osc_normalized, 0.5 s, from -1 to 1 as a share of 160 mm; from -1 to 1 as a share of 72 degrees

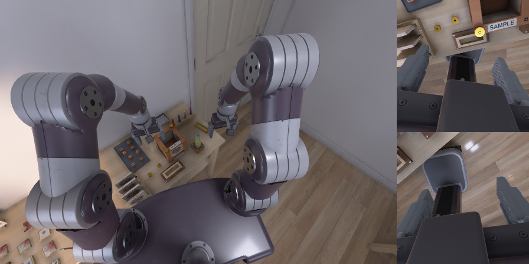R 347 -227 300, 0 0 -100, 0 -100 0, 94. L 405 87 289, 0 0 -100, 0 -100 0, 94. Base. Camera 9 -20 903, 51 -15 -85, -28 -96 0

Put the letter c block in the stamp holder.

[0.000, 0.000, 0.000, 0.000, 0.000, 0.000, -1.00, 0.086, 0.120, -0.173, 0.001, 0.002, 0.159, 0.06, 0.000, 0.000, 0.000]
